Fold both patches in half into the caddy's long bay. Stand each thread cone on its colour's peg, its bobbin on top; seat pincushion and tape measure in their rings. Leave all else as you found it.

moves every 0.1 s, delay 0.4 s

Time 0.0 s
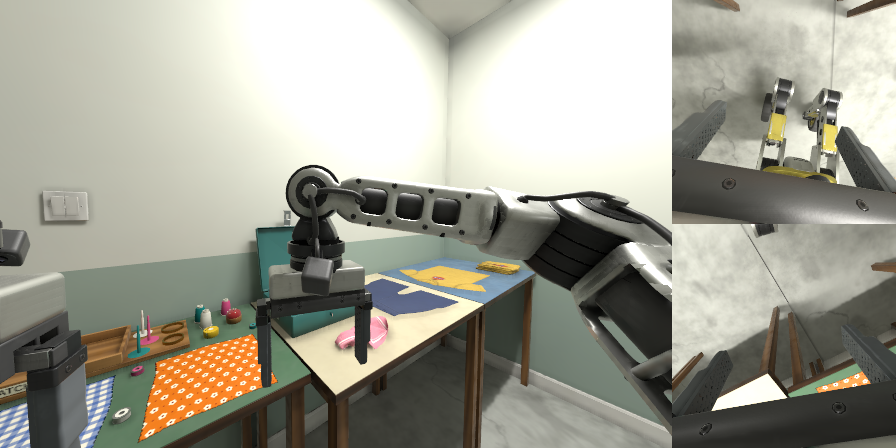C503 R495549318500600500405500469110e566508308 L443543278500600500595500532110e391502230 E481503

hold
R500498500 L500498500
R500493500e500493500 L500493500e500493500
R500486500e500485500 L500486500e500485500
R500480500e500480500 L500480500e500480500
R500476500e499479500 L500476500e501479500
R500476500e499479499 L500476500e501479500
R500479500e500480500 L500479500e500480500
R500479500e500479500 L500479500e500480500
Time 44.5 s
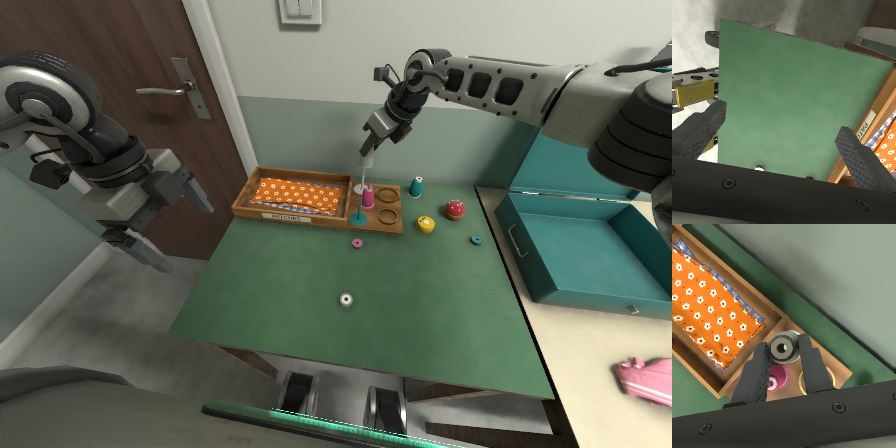C550 R521579377467588534572500570028e575525296 L440575306510599499515500599110e376529266 E509550

R500502500
R500504500
R500507500
R500510500
R500514500
R499519500
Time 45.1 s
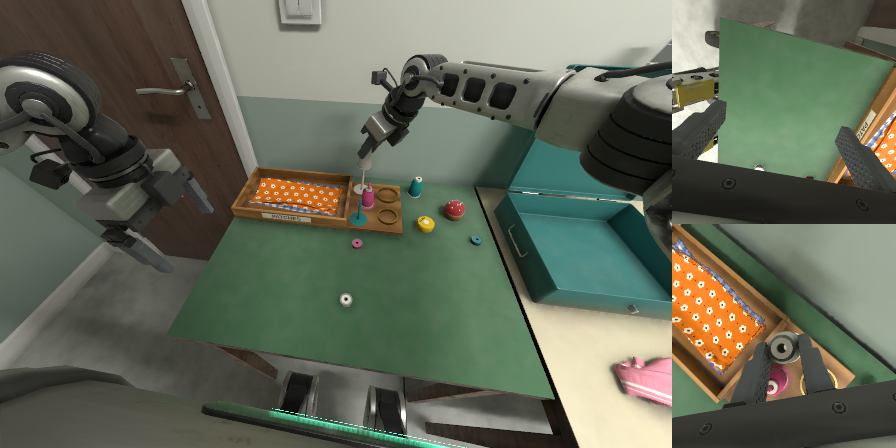C550 R521581378467588534572500570028e574525296 L440575306510599499515500599110e376529266 E509550

R499524500
R500527500
R500527500
R500524500
R500517500
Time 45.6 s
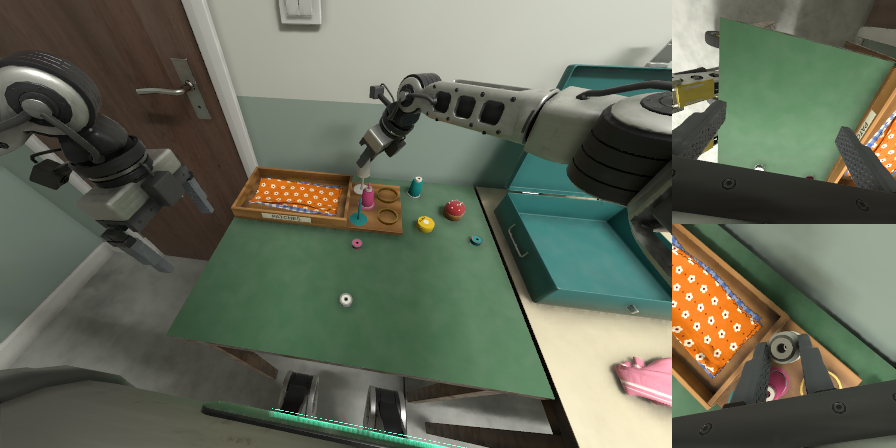C550 R520587378467588534572500570028e574529296 L440575306510599499515500599110e376529266 E509550

R500511500
R500505500
hold
hold
R500500500500500500514
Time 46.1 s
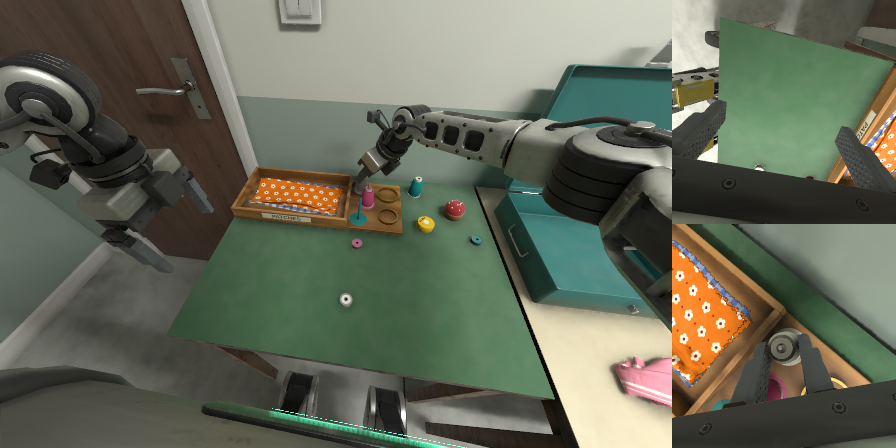C550 R520601378467588534572500570028e572536296 L440575306510599499515500599110e376529266 E509550

hold
hold
R500499500
R500493500
R500484500
R500472500
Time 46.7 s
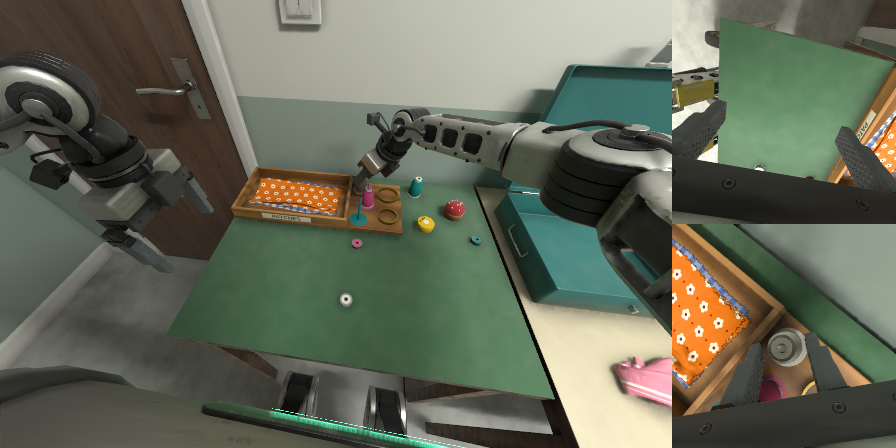C550 R520601378467588534572500570042e572537296 L440575306510599499515500599110e376529266 E509550

R502463500
R513467500
R525479499500500500503
R538492499e524493493
R546500499
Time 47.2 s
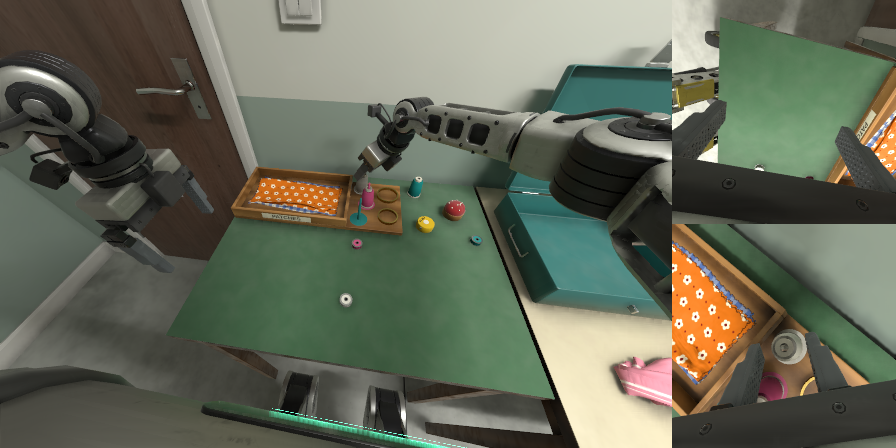C550 R520594378467588535572500570042e573533296 L440575306510599499515500599110e376529266 E509550

R550504498
R550505498
R549505498
R544508498500500500503
R528516499
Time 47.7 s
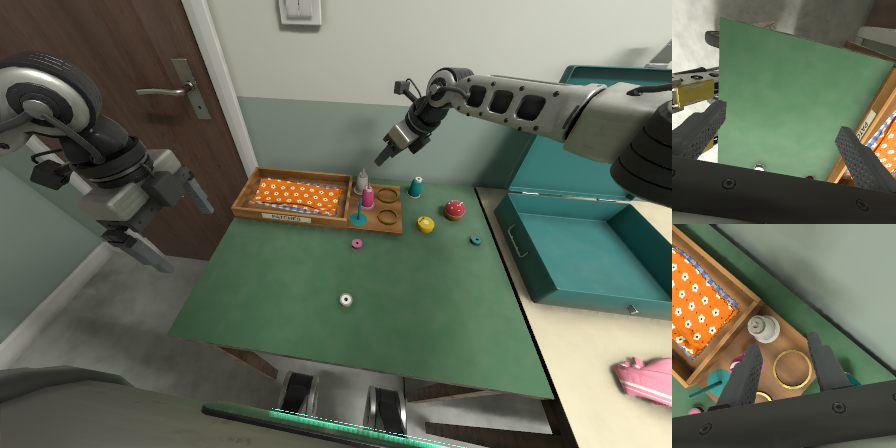C550 R536585377467588535572500569045e584527293 L440575306510599499515500599110e376529266 E509550

R511520500
R502514500
R500505500
R500501500
hold
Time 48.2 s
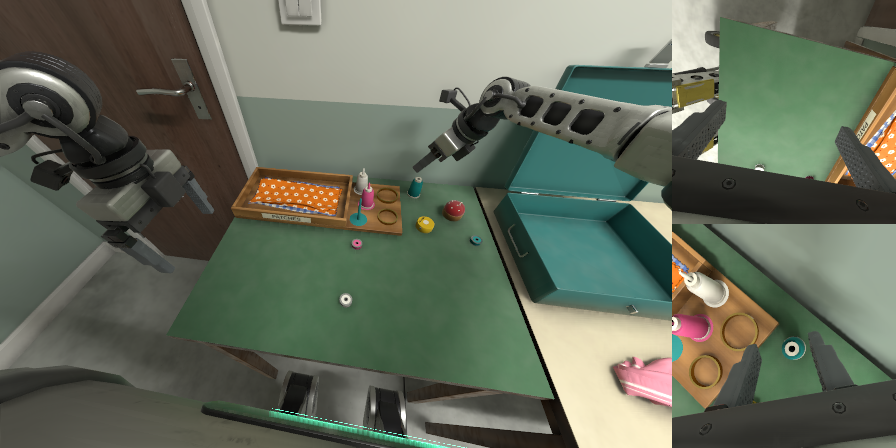C550 R559590376466587535572500570048e595531287 L440575306510599499515500599110e375529266 E509550

hold
hold
R500505500
R500511500
R500520500
R501525501
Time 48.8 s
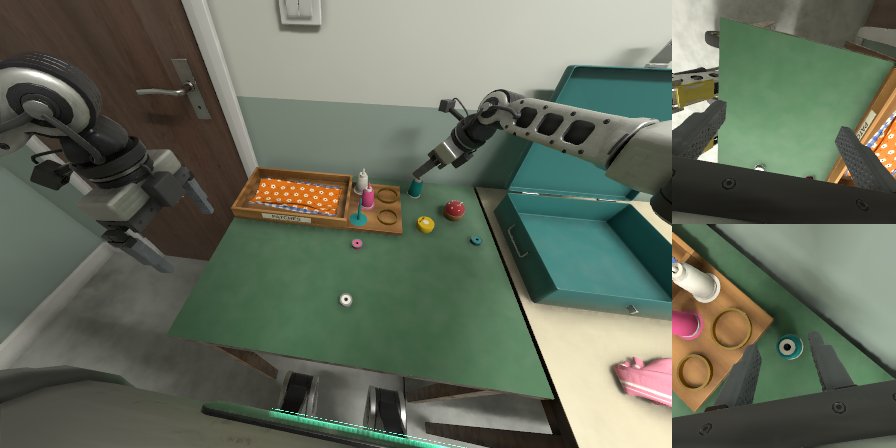C550 R560593376466588535572500569048e595533287 L440575306510599499515500599110e376529266 E509550

R501522500
R500513500
R500506500
hold
hold
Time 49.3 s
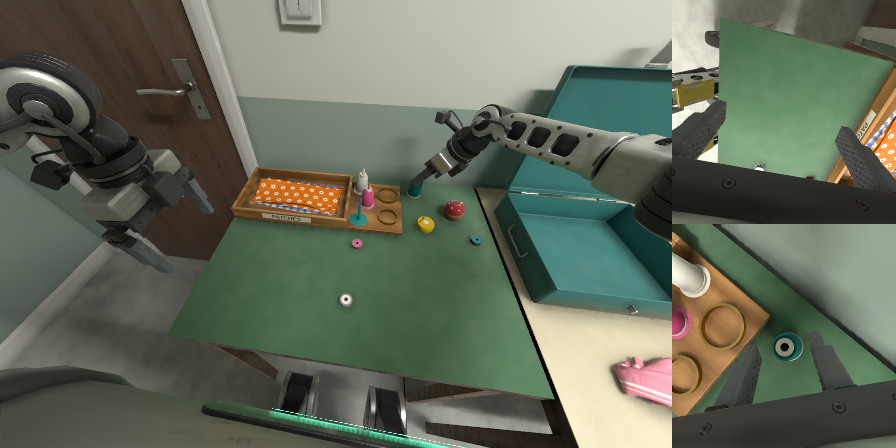C550 R560601376467588535572500569048e593538288 L440575306510599499515500599110e376529266 E509550

R500500500500500500475
hold
hold
hold
hold
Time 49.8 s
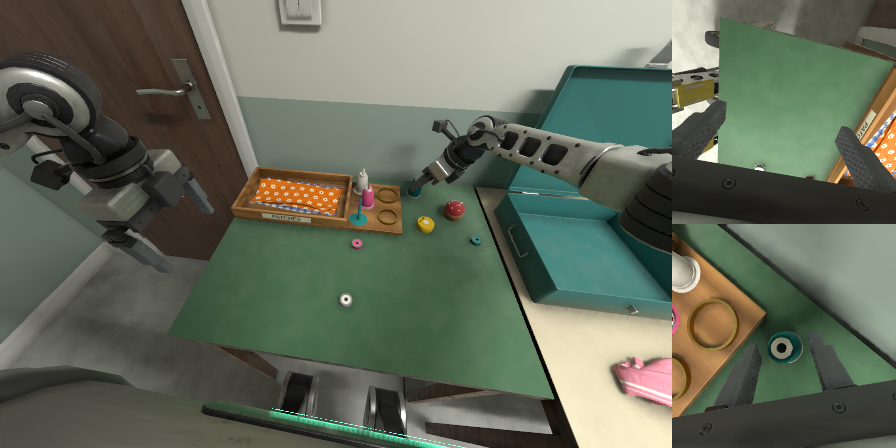C550 R560605376466588535572500570048e592540288 L440575306510599499515500599110e376529266 E509550

hold
R500491500
R500480500
R500464500
R499454500
R496452497
R490457493
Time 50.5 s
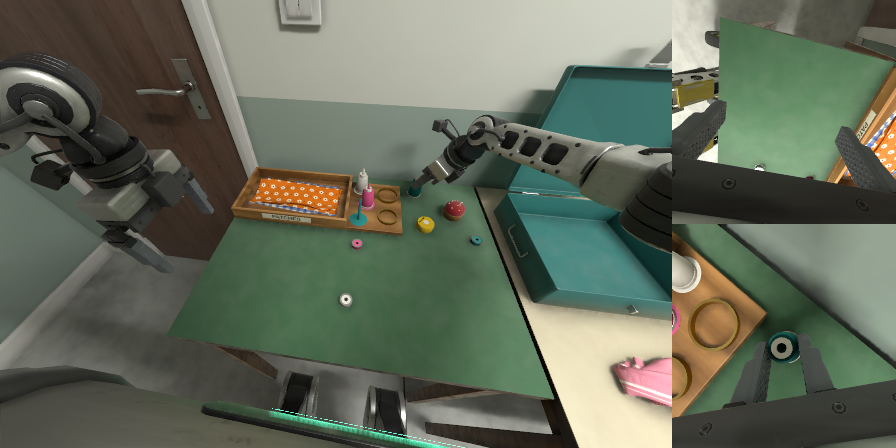C550 R560604376466588535572500569028e593539288 L440575306510599499515500599110e376529266 E509550

R479470486e507478495
R468484479
R460494474
R456498472
R455500471
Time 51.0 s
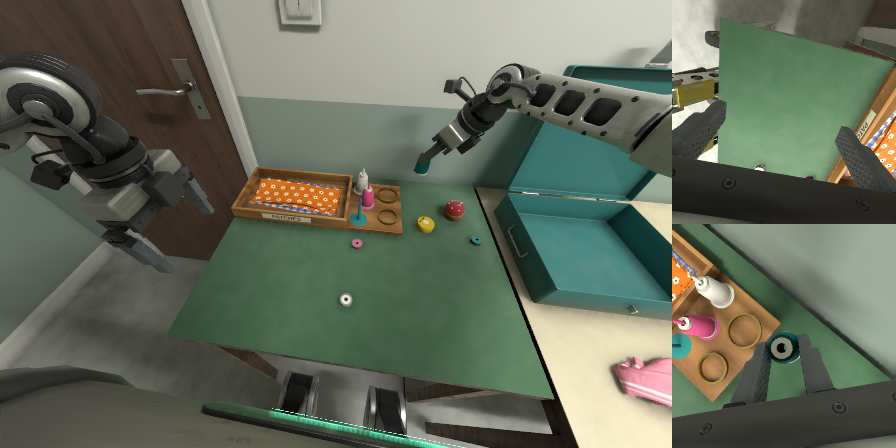C550 R558581375467587535572500569028e597527286 L440575306510599499515500599110e376529266 E509550

R454500470
R454500470499500500500
R456502472
R467507479e487492506
R480510487
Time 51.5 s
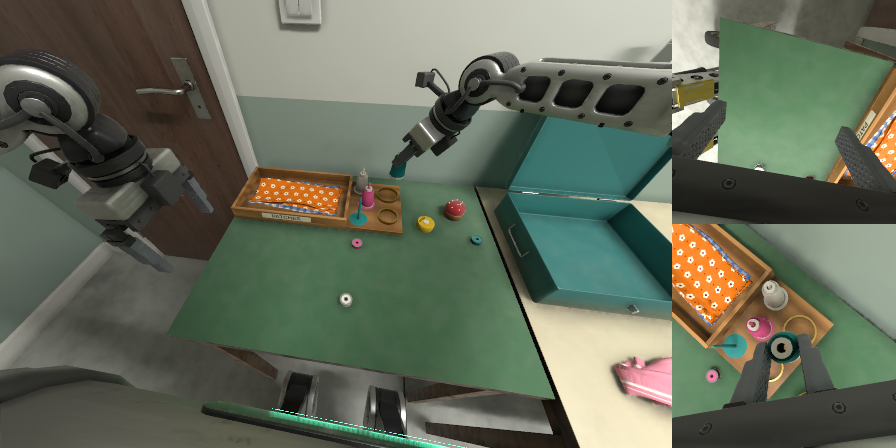C550 R537576361467588535572499569028e598519285 L440575306510599499515500599110e376529266 E509550

R491507494
R497503498
hold
hold
R501503500
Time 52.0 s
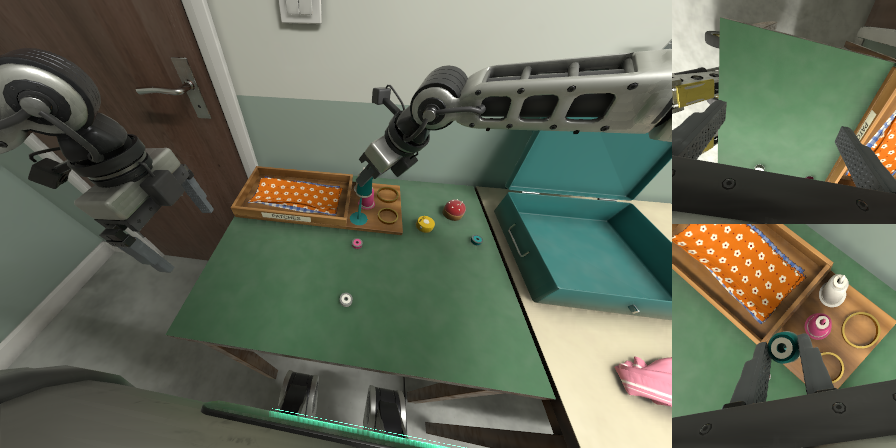C550 R518578349467588534572500569028e592515288 L440574306510599499515500599110e376529266 E509550

R501507500
R500509500
R500511500
R500516500
R500522500
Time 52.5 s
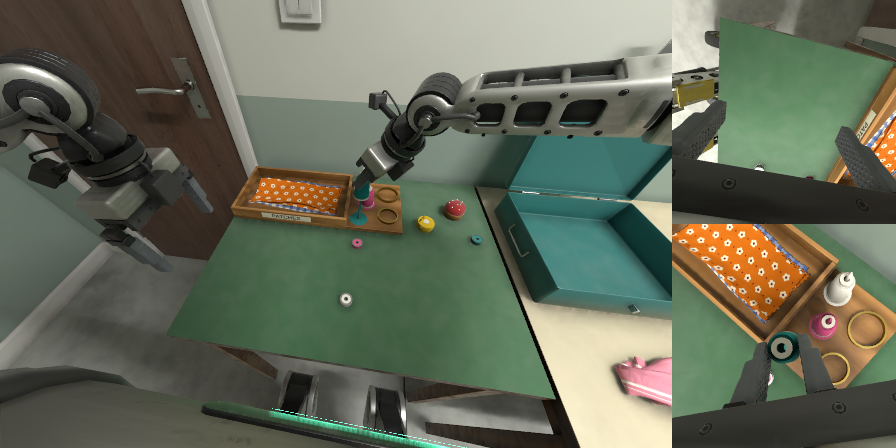C550 R516580348467588534572500569028e592515288 L440574306510599499515500599110e376529266 E509550

R500526500
R500528500
R500526500
R500521500
R500514500
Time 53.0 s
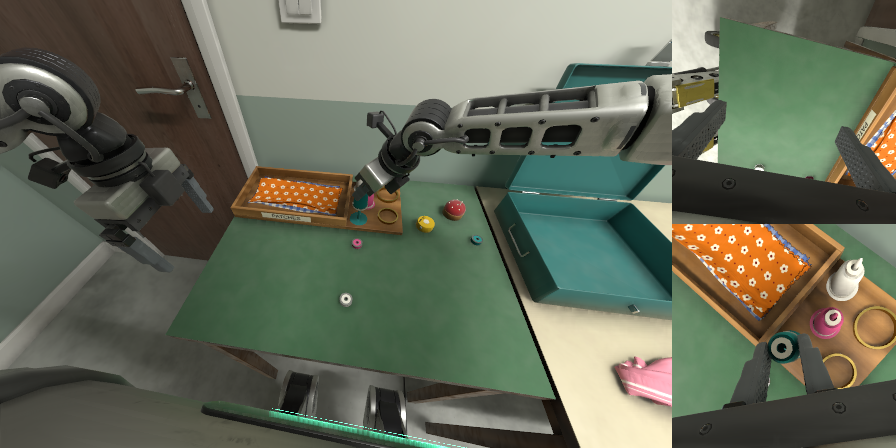C550 R516589348467588534572500569028e591519289 L440574306510599499515500599110e376529266 E509550

R500507500
R500503500
hold
hold
R501502500500500500514
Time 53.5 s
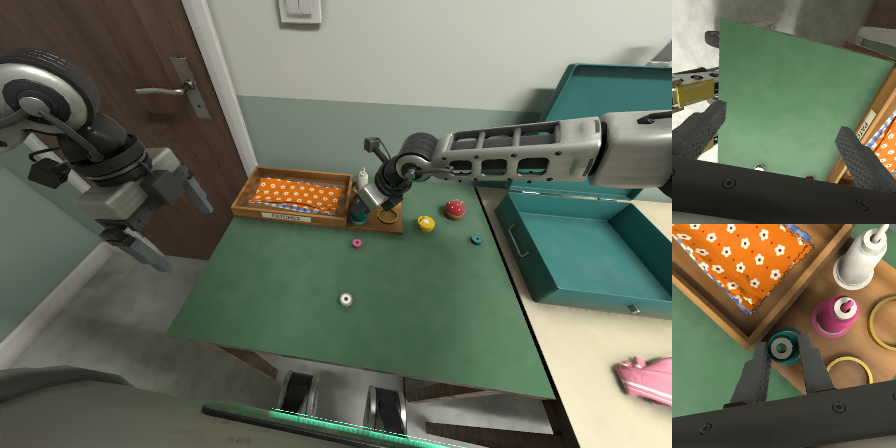C550 R516601348467588534572500569028e590526290 L440574306510599499515500599110e376529266 E509550

hold
hold
R499498500
R499492500
R500485500
R501473500e502483498
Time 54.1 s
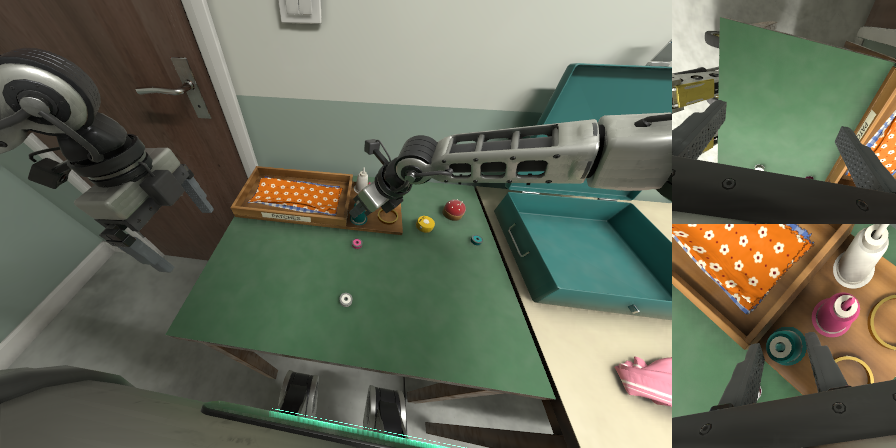C550 R516601348467588535572500569042e590526290 L440574306510599499515500599110e376529266 E509550

R500464499
R499468494498502498500
R499480488495505496500
R497494481493508494500
R497504475491510492500
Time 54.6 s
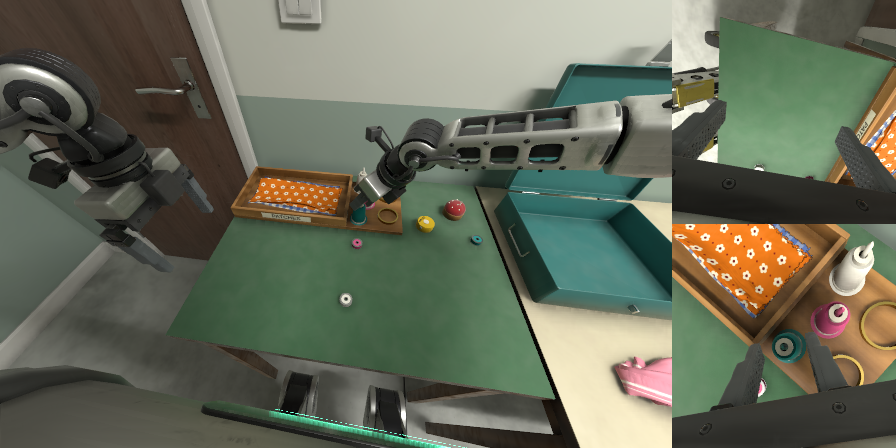C550 R516592348467588535572500569042e590523290 L440575306510599499515500599110e376529266 E509550

R497509473490511492500
R497511475490511493500
R497516479491509494500
R497523484493506496500
R499530491496503498500
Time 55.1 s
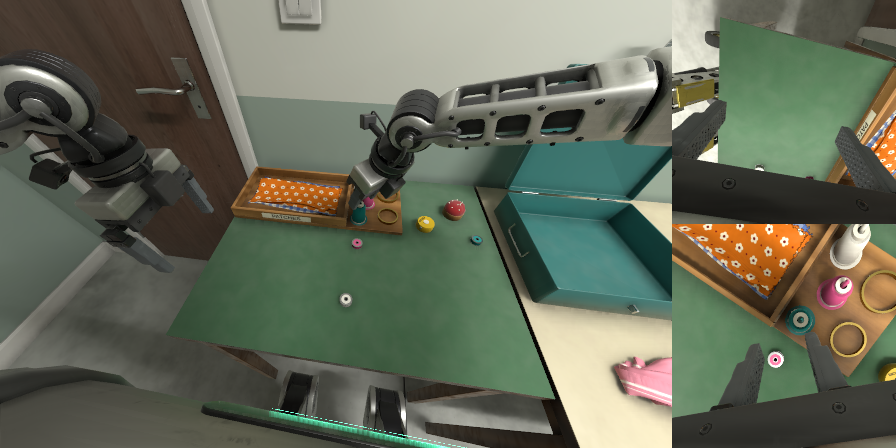C550 R515587338480594527581500559042e587514290 L440575306510599499515500599110e376529266 E509550

R500533497e493514505
R500527499
R500518500
R500509500
hold
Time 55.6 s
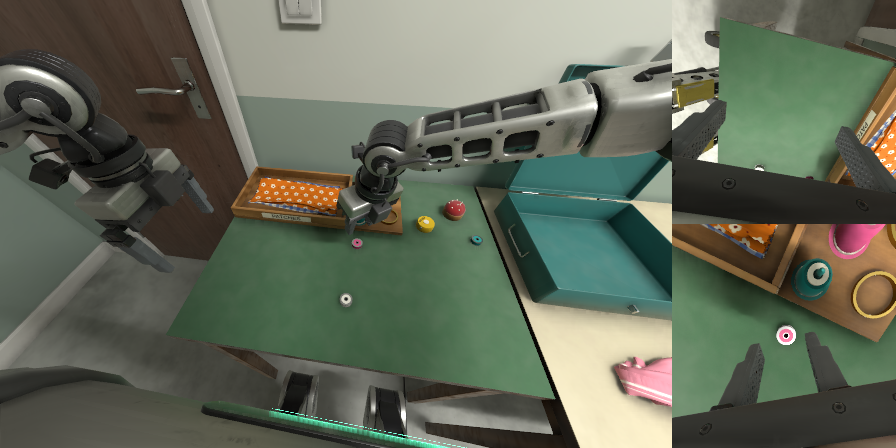C550 R514599330490598517587500549042e581517293 L440575306510599499515500599110e376529266 E509550

hold
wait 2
R499509500
R499518500
R500519500
R500513501
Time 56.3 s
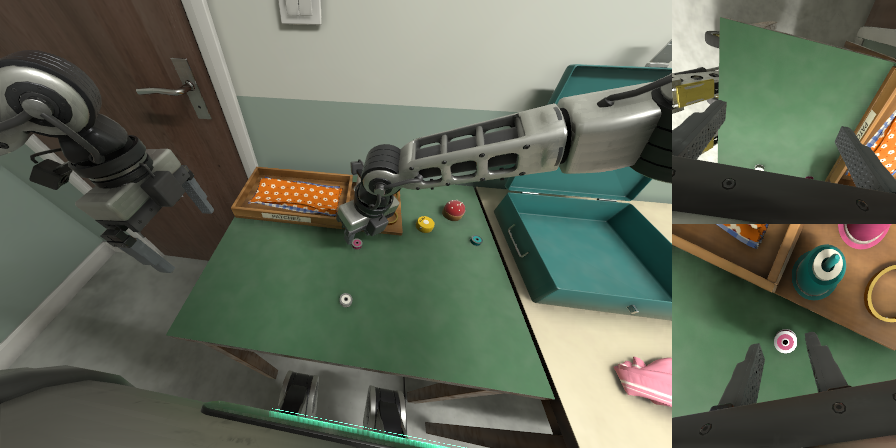C550 R514606330490598517587500549042e579521294 L440575306510599499515500599110e376529266 E509550

R500507500
hold
hold
R500500500500501500477
hold
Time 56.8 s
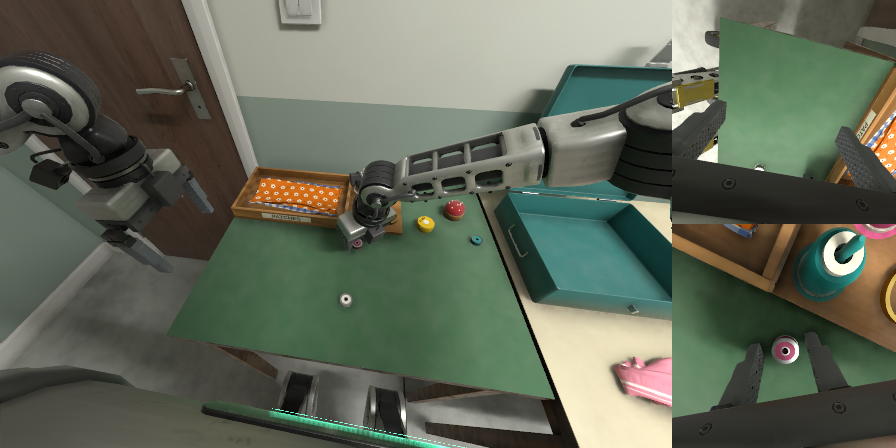C550 R514613330490598517587500549042e578525295 L440575306510599499515500599110e376529266 E509550

hold
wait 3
R500492500
R500482500
R500469500
R500459500
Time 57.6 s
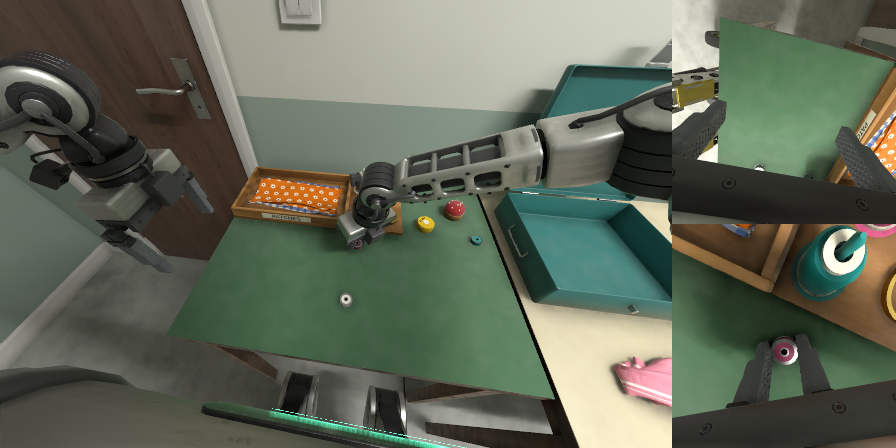C550 R514613330490598517588500548025e578525295 L440575306510599499515500599110e376529266 E509550

R501455503
R502457507
R504467517e501484496
R507479528
R510490539
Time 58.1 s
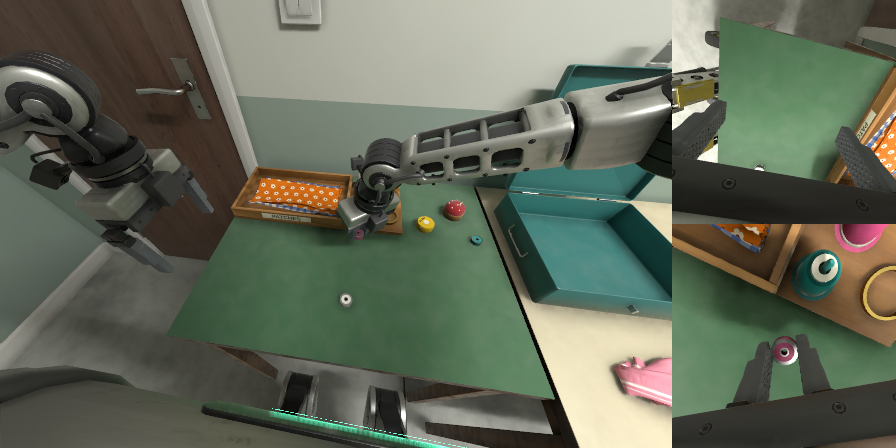C550 R514601330490598518588500548025e580518294 L440575306510599499515500599110e376529266 E509550

R511497546
R512500549
R512502546
R509507534
R505511521
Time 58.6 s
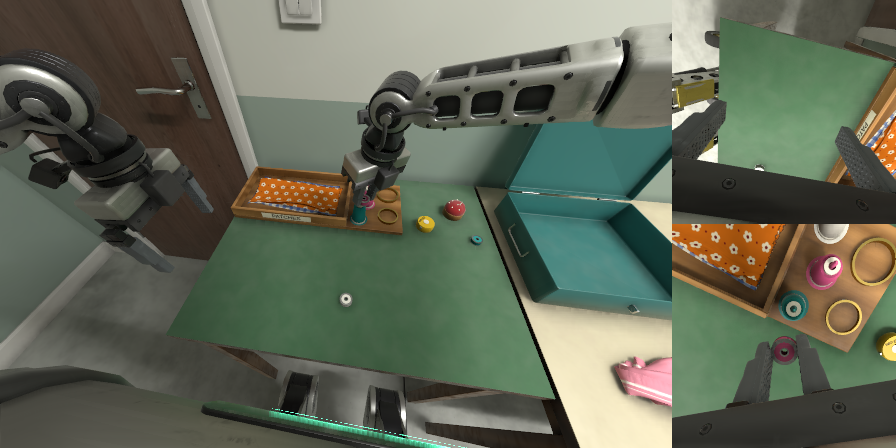C550 R517585342490598517588500548025e580513293 L440574306510599499515500599110e376529266 E509550

R502508509
hold
hold
hold
R501503501
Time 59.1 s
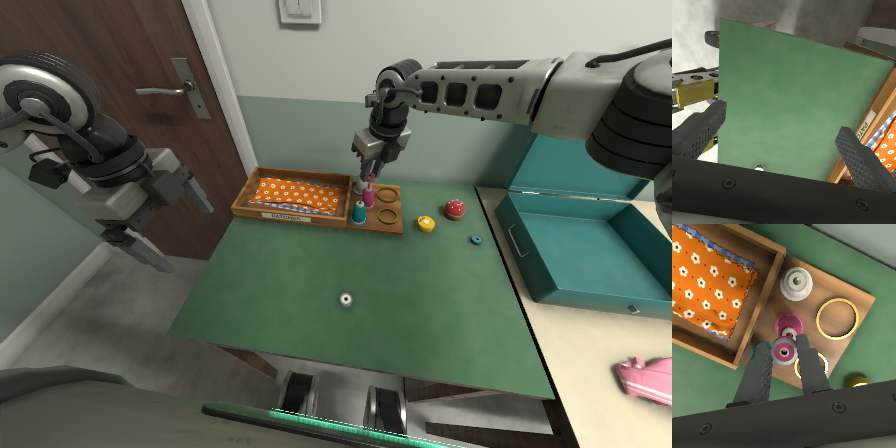C550 R522587362490598517587501548025e571521297 L440575306510599499515500599110e376529266 E509550

R501506501
R501508500
R500509500
R500511500
R500511500
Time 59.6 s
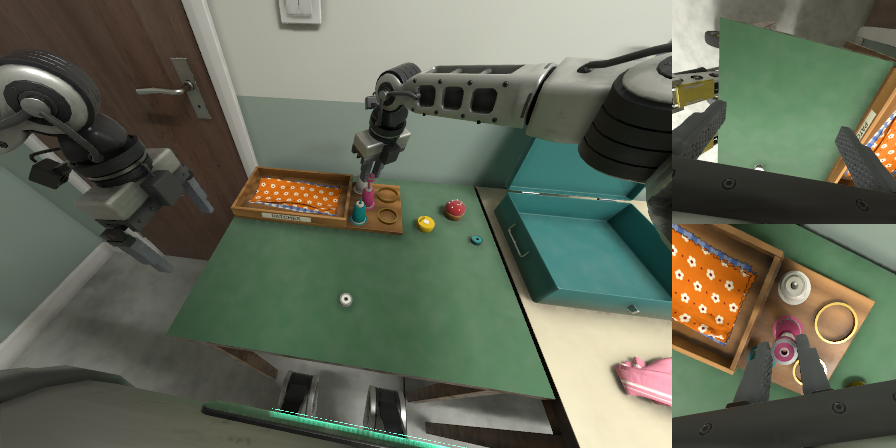C550 R522589363490598517588500548025e571522297 L440575306510599499515500599110e376529266 E509550

R500508500
R500505500
R500503500
hold
hold
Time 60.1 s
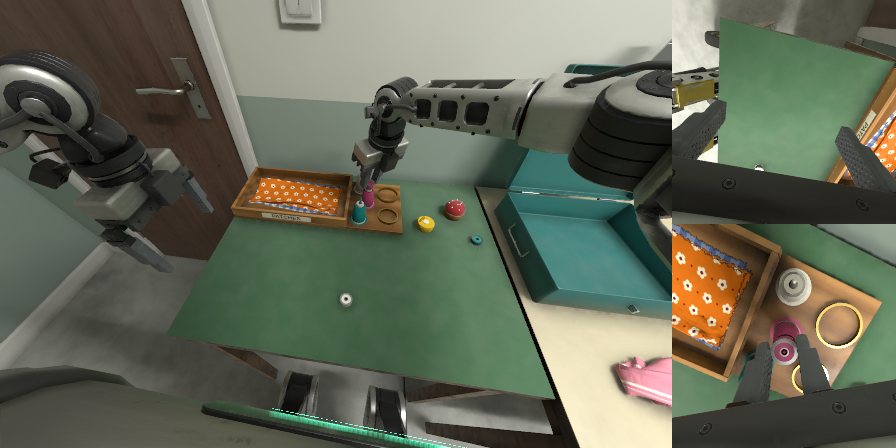C550 R523593363490598517588500548025e571525297 L440575306510599499515500599110e376529266 E509550

R500501500500500500512
hold
hold
R500498500
R500490500
R499481499500499500500
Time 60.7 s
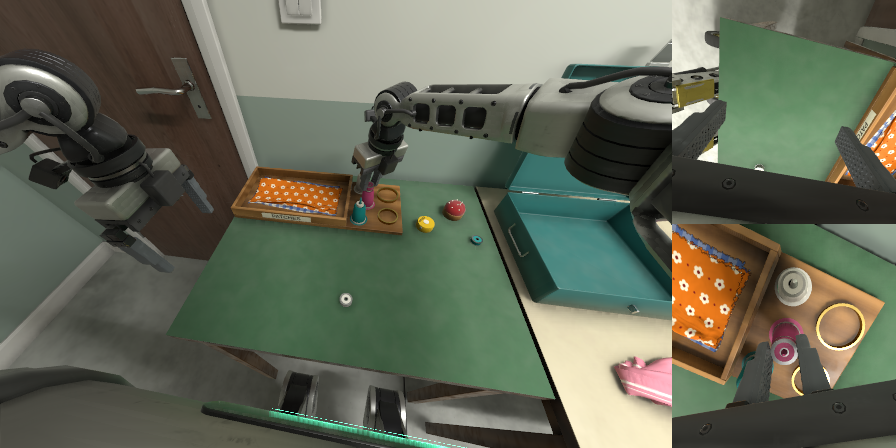C550 R523595363490598517588500548026e570525297 L440575306510599499515500599110e376529266 E509550

R498477491501498500500
R496479480502497501500
R492491467502495502500
R489503456503493502503e525486490
R488509450503492502500
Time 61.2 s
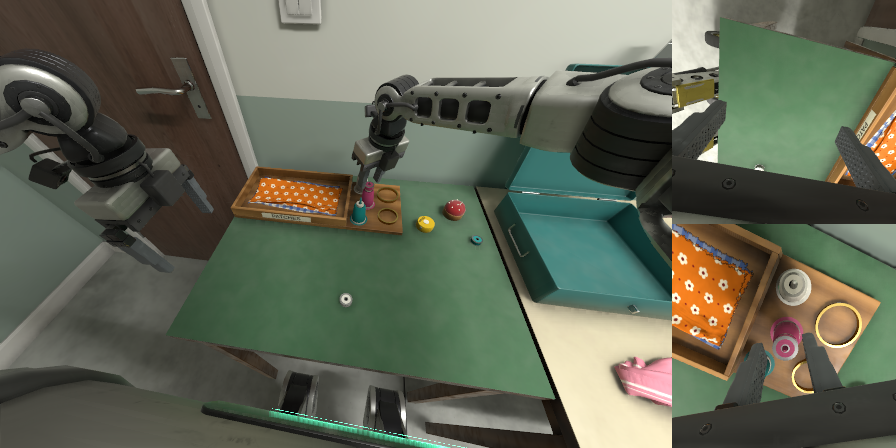C550 R522591363490598517587500549037e571523297 L440575306510599499515500599110e376529266 E509550

R488509449503491502500
R487510450503491503500
R487510450502491503500
R487510449502492503500
R487509449503492503503e505497497
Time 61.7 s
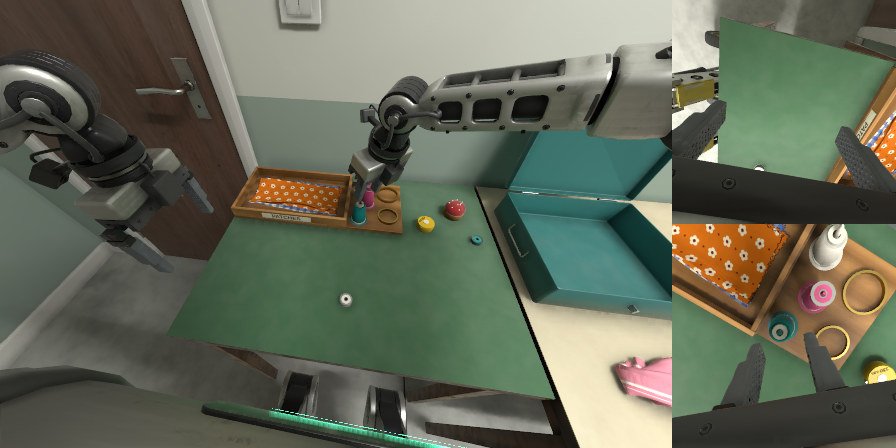C550 R518588344485597521582499558040e583515292 L440575306510599499515500599110e376529266 E509550

R488509449502492503500
R488510451502492503500
R489514456502492503500
R491517463502493502500
R495521478e493517506
